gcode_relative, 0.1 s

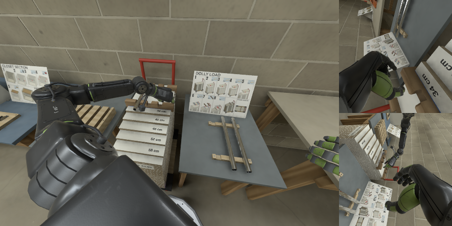R 383 -163 385, 64 45 -63, -45 88 17, 57, tips 15 11 124, 21 83 125, 3 82 126, -12 82 122, -28 84 110. L 490 395 187, 52 28 -81, -47 88 0, 30, tips 15 -16 124, 15 -77 125, 7 -43 74, -10 -40 66, -21 -39 59. Base. Head 39 46. Camera 83 51 635, 54 44 -72, 63 -78 0

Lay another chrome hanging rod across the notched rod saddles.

T1 G91 G1 X0.0 Y0.0 Z0.0 A0.0 B0.0 C0.0 S56.9
T2 G91 G1 X-0.4 Y-23.7 Z1.3 A0.3 B-0.3 C-0.3 S29.7
